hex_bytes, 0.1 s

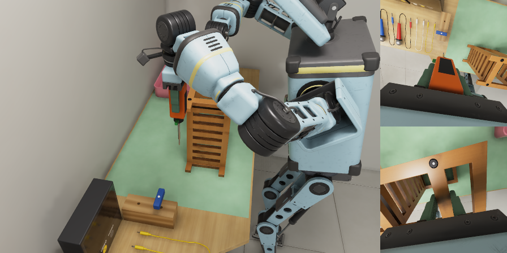R 97 649 1084, 0 100 0, 18 0 98, 30. L -32 477 678, 0 100 -2, 21 2 98, 42. Base. Camera 992, 0 64 77, 100 0 0

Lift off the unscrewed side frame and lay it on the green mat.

7F77FA7BA8147F57FEE64800800800800800800B55800800800
